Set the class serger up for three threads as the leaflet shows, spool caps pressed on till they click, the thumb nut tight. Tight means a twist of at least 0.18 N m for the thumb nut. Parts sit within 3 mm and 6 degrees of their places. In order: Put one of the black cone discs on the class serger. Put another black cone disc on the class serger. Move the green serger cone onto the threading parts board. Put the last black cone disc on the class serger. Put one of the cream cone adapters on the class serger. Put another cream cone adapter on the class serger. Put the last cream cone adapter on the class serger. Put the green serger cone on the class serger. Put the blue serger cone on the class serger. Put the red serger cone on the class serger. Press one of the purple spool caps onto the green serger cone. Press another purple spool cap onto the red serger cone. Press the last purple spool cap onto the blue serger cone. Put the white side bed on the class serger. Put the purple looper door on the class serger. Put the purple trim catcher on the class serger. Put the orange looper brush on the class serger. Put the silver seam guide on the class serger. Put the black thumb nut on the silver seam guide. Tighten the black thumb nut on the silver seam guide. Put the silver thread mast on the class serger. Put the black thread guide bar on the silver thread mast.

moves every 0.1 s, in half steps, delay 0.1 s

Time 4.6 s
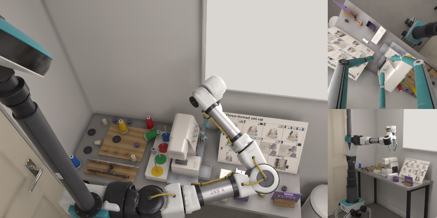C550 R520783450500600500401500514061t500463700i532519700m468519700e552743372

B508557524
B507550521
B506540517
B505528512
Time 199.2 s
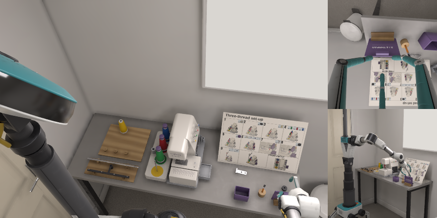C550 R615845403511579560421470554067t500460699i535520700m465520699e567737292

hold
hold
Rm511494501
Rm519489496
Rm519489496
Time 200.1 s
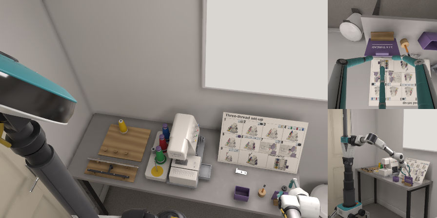C550 R615845403511579560422470554046t500460699i535520700m493504693e567737292

Rm516491490
Rm515491489
Rm514492489
Rm510494490
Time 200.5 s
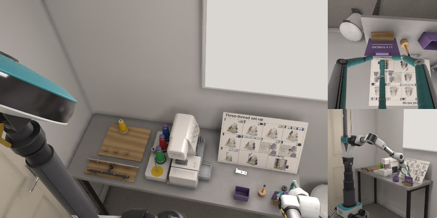C550 R615845403511579560422470554052t500460699i535520700m515491680e567737292

Rm507496491
Rm504498493
hold
hold
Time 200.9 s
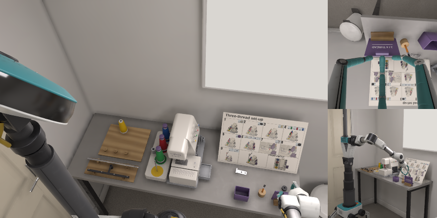C550 R615845403511579560422470554061t500460699i535520700m526485667e567737292

hold
R494498501
R493498502
hold
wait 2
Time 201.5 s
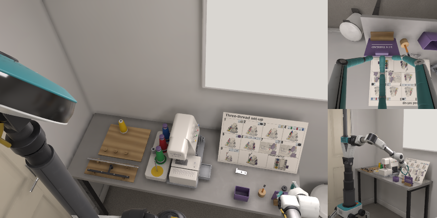C550 R615845404511579560421470554061t500460699i535520700m527485666e567737292

R496510502499500502500
R497522503496500502500
R497532503
R499532502
R497522500
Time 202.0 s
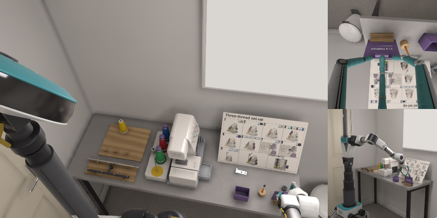C550 R615849404510580559422470554061t500460699i535520700m527485666e568738294

hold
hold
hold
hold
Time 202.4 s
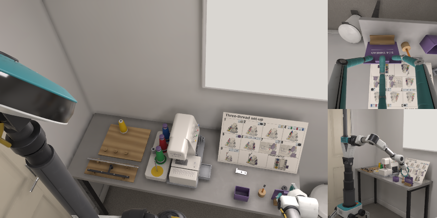C550 R615852404510581558422470555061t500460699i535520700m527485666e569739296

R494498501t500508502i490494501
Ri491495501
Rt500509502i491494501
Rt500511500i490494500
Rt500512499i489493499
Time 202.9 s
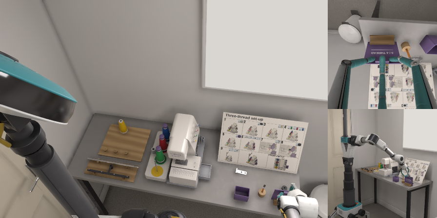C550 R615852404510581558422470555049t500468701i526516701m527485666e569739296

Rt500512498i490491498
Rt500509499
Ri491488498
hold
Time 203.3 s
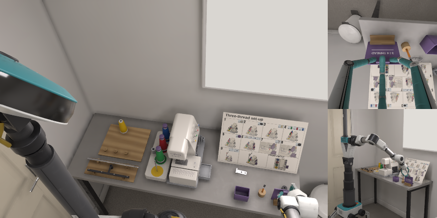C550 R615852404510581558422470555047t500472702i525518702m527485666e569739296

hold
hold
R496478499
R494460498
R490446500498498499500
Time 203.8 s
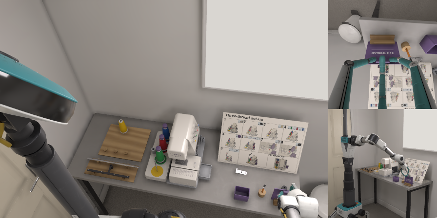C550 R615850404510581558422470555047t500471702i525517703m527485666e569739296

R480442502497494500500
R461434510496488499500
R442422520493482499500
R420408533490472497500e494498488
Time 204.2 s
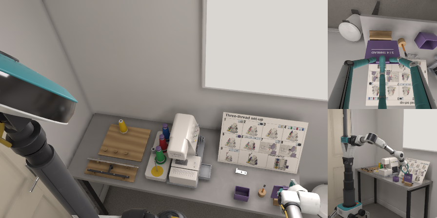C550 R612841405508581557419471552047t500471702i525517703m527485666e567736292

R402402544487464497500
R392406557486458499500
R387412566487454500500
R384424573489450501500
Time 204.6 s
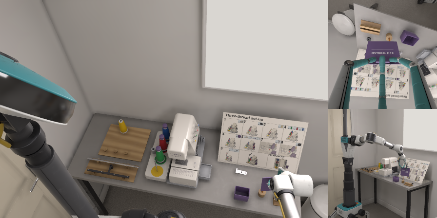C550 R596826412498585552410476537047t500471702i525517703m527485666e566735290

R383432580489446501500
R381444586490442502500
R382454592492442504500
R382466598495442506500
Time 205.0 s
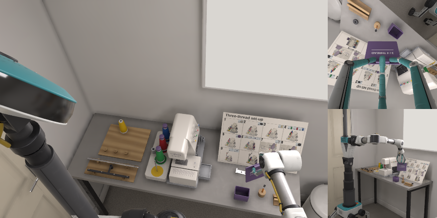C550 R576816425483588544403477509047t500471702i525517703m527485666e570738301

R384476599498440506500
R384486602501440508500
R384494604502442510500
R385504607507444511500
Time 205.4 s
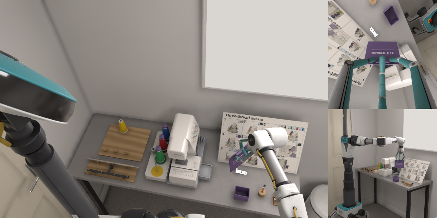C550 R556813441466588534407473477047t500471702i525517703m527485666e575745321

R387512607508446512500
R392522608510448513500
R393530606510452513500e467542648
R395540608513456513500e458538644
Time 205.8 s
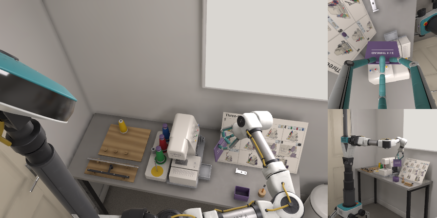C550 R537815458451584524420468448047t500471702i525517703m527485666e574753345

R398546603514460511500e450542635
R410550592512466510500e446542621
R424550575511474509500
R447546552508484506500
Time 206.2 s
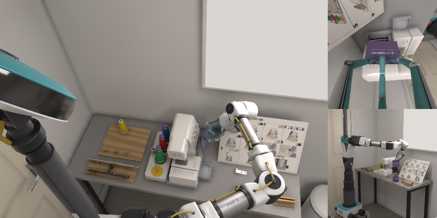C550 R520823475441579516437467430047t500471702i525517703m527485666e566760368

R468536530505490504500
R484522513
hold
hold
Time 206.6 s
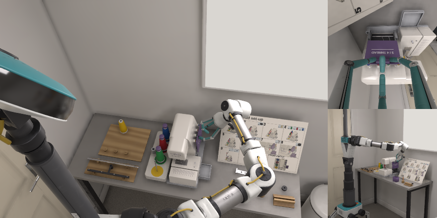C550 R515829481438577514442467425047t500471702i525517703m527485666e560764377

hold
hold
hold
hold
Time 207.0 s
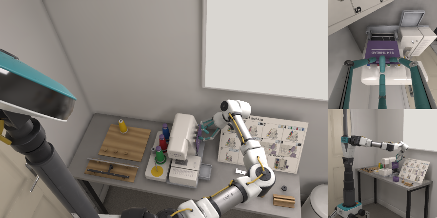C550 R515829481438577515442467425047t500471702i525517703m527485666e560764378

R499496494
hold
hold
hold
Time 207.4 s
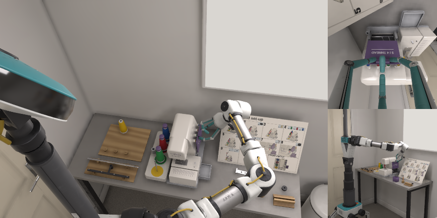C550 R515829480438577515442467425047t500471702i525517703m527485666e561764377

hold
R498498499500498503500
R500504497502498510500
R501510498503496513500
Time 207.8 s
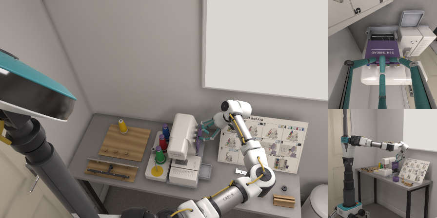C550 R515829480437576514443467425047t500471702i525517703m527485666e561764377

R503514497503498513500
R501512496502498510500
R498512496
R498510496
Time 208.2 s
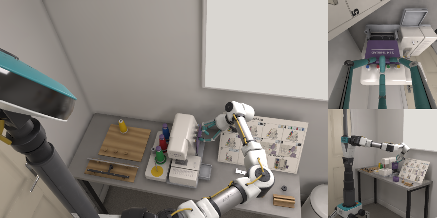C550 R515831480432572515446464424047t500471702i525517703m527485666e560767378

R497512497
R498510499
hold
hold
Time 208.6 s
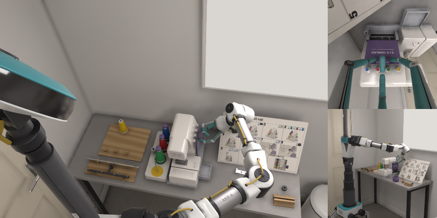C550 R515834480431571515447464423047t500471702i525517703m527485666e559768378

R497498497
hold
hold
R497514497
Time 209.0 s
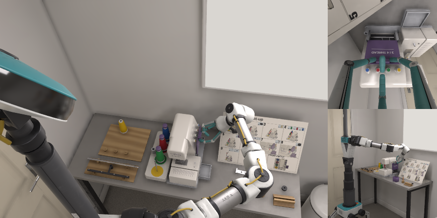C550 R515834480431571515447464423047t500471702i525517703m527485666e559768378

R497532497
R498548496
R497554497
R498550496e487518513
